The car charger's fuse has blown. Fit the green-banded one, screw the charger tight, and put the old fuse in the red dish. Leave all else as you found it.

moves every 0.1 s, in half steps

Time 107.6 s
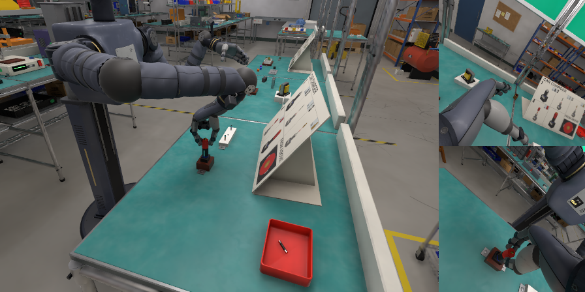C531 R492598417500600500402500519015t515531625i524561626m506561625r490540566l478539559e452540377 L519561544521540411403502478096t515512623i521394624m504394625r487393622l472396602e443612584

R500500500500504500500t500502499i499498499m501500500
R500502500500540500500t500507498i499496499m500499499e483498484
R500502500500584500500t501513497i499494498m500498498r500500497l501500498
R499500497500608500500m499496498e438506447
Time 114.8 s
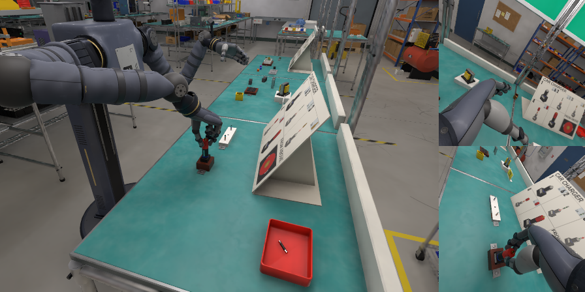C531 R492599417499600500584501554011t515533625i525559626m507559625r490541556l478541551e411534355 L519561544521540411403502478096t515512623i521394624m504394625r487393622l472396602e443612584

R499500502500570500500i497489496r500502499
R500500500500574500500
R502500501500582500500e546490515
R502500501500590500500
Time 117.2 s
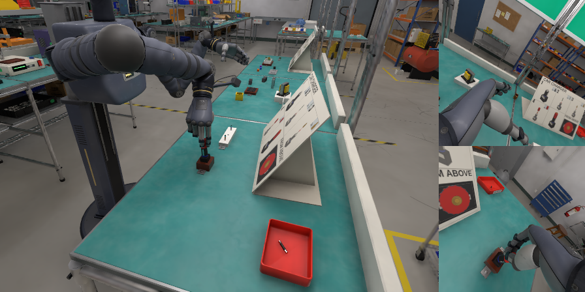C531 R493599417500600500496500400000t524544621i523553625m506556624r490543556l478541551e452525380 L519561544521540411403502478096t515512623i521394624m504394625r487393622l472396602e443612584

Ri499494497m500494497
R499498502500500500500i499494498
hold
hold
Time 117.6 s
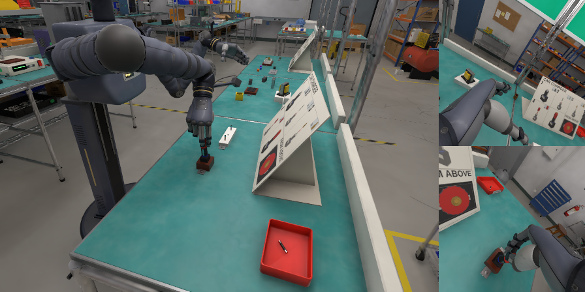C531 R493599417500600499496499400000t522544621i524554625m507556624r490543556l478541551e452525380 L519561544521540411403502478096t515512623i521394624m504394625r487393622l472396602e443612584

R497500501t495508497
hold
Rt494504499i499497499m499497499r500500501l500500501
Rt493491501i500507500m500507500r500499503
Rt493480503i501515501m500515501r500499506l501498504
Rt493477503i501513500m500517501r500498508l501498507
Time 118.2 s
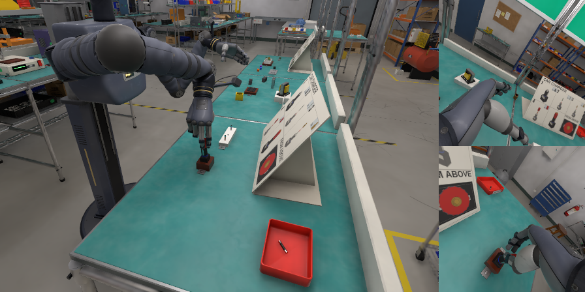C531 R493599416500600499496499400015t520534623i524563625m506566625r490542560l479540554e452525380 L519561544521540411403502478096t515512623i521394624m504394625r487393622l472396602e443612584

Rt493476502i500514500
Rt494484500m500505500r500499504
Rt499496500m500501500l500500502
Rt501502500r500500501
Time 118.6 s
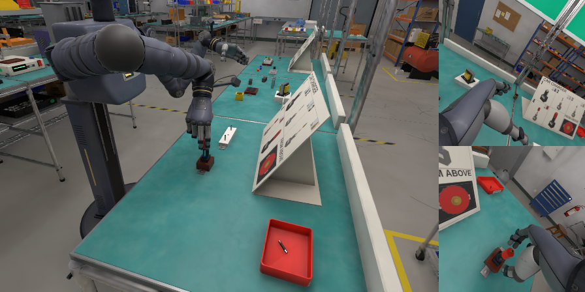C531 R492599417500600500496500400043t514516624i524573625m506574625r490541565l479539559e452525380 L519561544521540411403502478096t515512623i521394624m504394625r487393622l472396602e443612584

Rt502505500
hold
hold
hold
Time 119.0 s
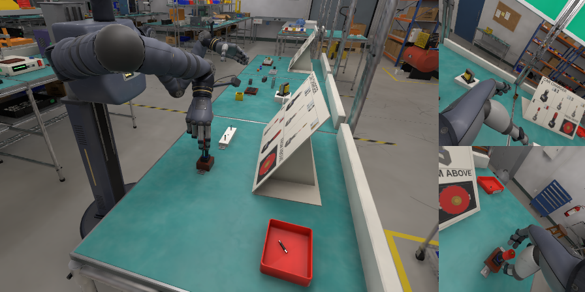C531 R492599417500600500496500400039t515520624i524574625m506574625r490541566l479539559e452525380 L519561544521540411403502478096t515512623i521394624m504394625r487393622l472396602e443612584

hold
hold
R499480502e495476502
R499460502501498498500e489454506
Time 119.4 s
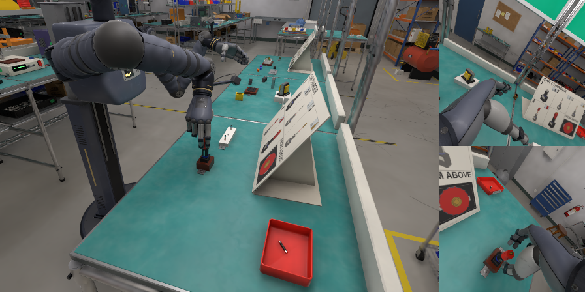C531 R493596417500600500496500400039t515520624i524574625m506574625r490541566l479539559e451523380 L519561544521540411403502478096t515512623i521394624m504394625r487393622l472396602e443612584

R496446498499494497500e480452500
R489448491497490497500e474468489
R482458477492482492500e463476475
R477468468490474487500e452480466
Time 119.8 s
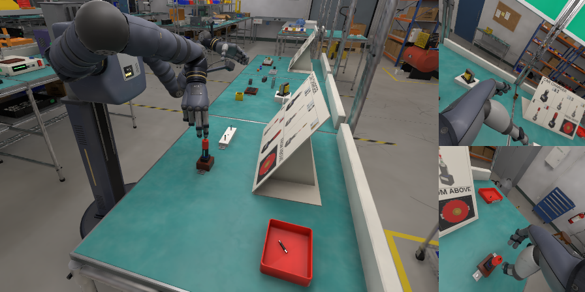C531 R490586414505600496507496400039t515520624i524574625m506574625r490541566l479539559e446515378 L519561544521539411403502478096t515512623i521394624m504394625r487393622l472396602e443612584

R471474466490472487500
R471474466489472486500
R471474466489472486500
R471474466489470486500
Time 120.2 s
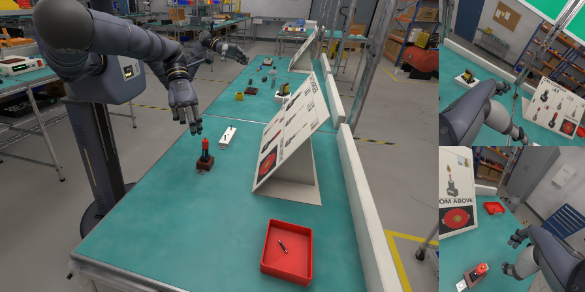C531 R485580406516598491527487405039t515520624i524574625m506574625r490541566l479539559e433514369 L519561544521539411402502478096t515512623i521394624m504394625r487393622l472396602e443612584

R471474466489470486500
R472476468490472487500
R479480473491480490500
R486486481494486493500
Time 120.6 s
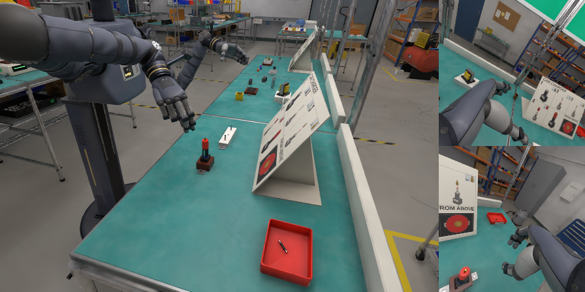C531 R480575400527596488542478412039t515520624i524574625m506574625r490541566l479539559e417517361 L519561544521539411402503478096t515512623i521394624m504394625r487393622l472396602e443612584

R493494491497492497500
hold
hold
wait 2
R500498500
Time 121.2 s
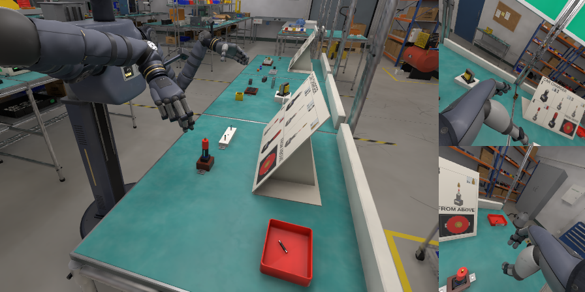C531 R479575399528595488544477413039t515520624i524574625m506574625r490541566l479539559e414518359 L519561544521540411403502478096t515512623i521394624m504394625r487393622l472396602e443612584

hold
hold
hold
hold
